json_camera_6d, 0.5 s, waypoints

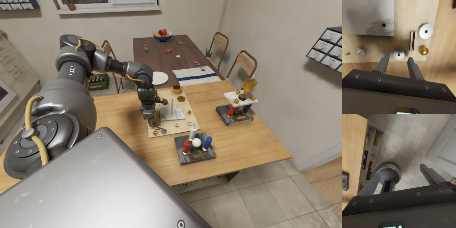R 578 210 311, 0 67 74, 76 48 -44, 110. L -112 38 760, 0 67 74, -6 74 -67, 48. Base. Head 41 48. Camera 636, 0 -67 -74
{"right": {"position": [0.578, 0.210, 0.311], "rotation": [0.652, -0.561, 0.510, 0.758, 0.484, -0.438], "gripper": 0.110}, "left": {"position": [-0.112, 0.038, 0.760], "rotation": [0.998, 0.046, -0.044, -0.063, 0.739, -0.671], "gripper": 0.048}, "base": [0.000, 0.000, 0.000], "head": [0.711, 0.834]}

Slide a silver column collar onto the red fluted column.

{"right": {"position": [0.579, 0.210, 0.311], "rotation": [0.652, -0.561, 0.509, 0.758, 0.484, -0.438], "gripper": 0.110}, "left": {"position": [-0.112, 0.055, 0.778], "rotation": [0.998, 0.045, -0.042, -0.062, 0.740, -0.669], "gripper": 0.048}, "base": [0.000, 0.000, 0.000], "head": [0.711, 0.834]}
